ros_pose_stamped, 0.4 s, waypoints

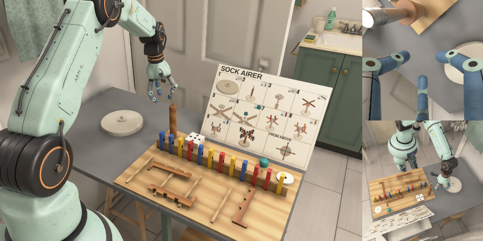R 597 -146 987, 4 -10 -99, 9 99 -9, 47, tips 0 -31 147, 27 16 146, -28 16 146. Base. Camera -402 -337 1540, 83 10 -55, 12 -99 0
pose: {position: {x: 0.5970, y: -0.1461, z: 0.9874}, orientation: {x: 0.044, y: 0.998, z: -0.049, w: 0.025}}
gripper: {position: 0.0468}
thumb: {thumb_x: 0.0000, thumb_y: -0.0312, thumb_z: 0.1466}
index: {index_x: 0.0267, index_y: 0.0161, index_z: 0.1462}
middle: {middle_x: -0.0275, middle_y: 0.0160, middle_z: 0.1461}
base: {forward: 0.0000, left: 0.0000, turn_left: 0.000}

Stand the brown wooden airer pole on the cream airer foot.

pose: {position: {x: 0.5396, y: -0.1967, z: 1.0083}, orientation: {x: 0.118, y: 0.993, z: -0.001, w: 0.001}}
gripper: {position: 0.0478}
thumb: {thumb_x: 0.0000, thumb_y: -0.0315, thumb_z: 0.1467}
index: {index_x: 0.0272, index_y: 0.0165, index_z: 0.1463}
middle: {middle_x: -0.0280, middle_y: 0.0164, middle_z: 0.1461}
